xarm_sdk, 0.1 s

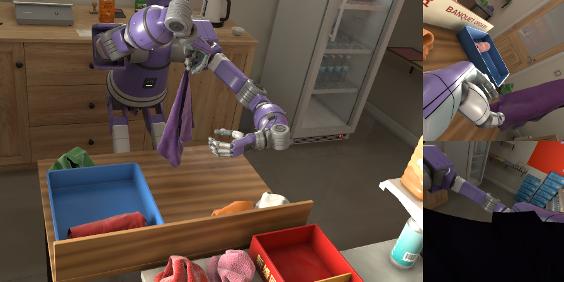R 500 -23 403, -25 -5 -97, -21 98 0, 0, tips 11 43 124, 20 49 125, 4 52 126, -12 47 122. L 567 75 175, -76 -65 -8, -64 72 27, 30, tips 15 -24 124, 21 -69 125, 4 -69 125, -12 -70 122. Base. Camera 1686 -533 927, -75 40 -52, 38 91 16
right.set_servo_cartesian([500.0, -23.1, 402.9, 179.8, -15.0, -167.9])
right.set_gripper_position(0)
right.move_thumb(11.4, 42.9, 124.4)
right.move_index(20.1, 49.3, 125.3)
right.move_middle(3.6, 52.4, 126.4)
right.move_ring(-12.5, 46.9, 121.7)
left.set_servo_cartesian([567.1, 75.3, 175.5, 105.8, -73.7, -64.6])
left.set_gripper_position(263)
left.move_thumb(15.2, -24.5, 124.5)
left.move_index(21.0, -69.4, 125.4)
left.move_middle(4.1, -69.0, 125.1)
left.move_ring(-12.4, -69.8, 121.7)
base.move(0.0, 0.0, 0.0)

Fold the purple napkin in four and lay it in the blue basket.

right.move_thumb(16.7, 61.8, 117.1)
right.move_index(19.5, 38.2, 120.9)
right.move_middle(4.8, 45.5, 123.4)
right.move_ring(-12.5, 47.4, 121.7)
left.set_gripper_position(264)
left.move_thumb(15.2, -24.6, 124.5)
left.move_index(21.0, -69.5, 125.4)
left.move_middle(4.0, -69.0, 125.1)
base.move(-0.1, 0.1, 0.0)
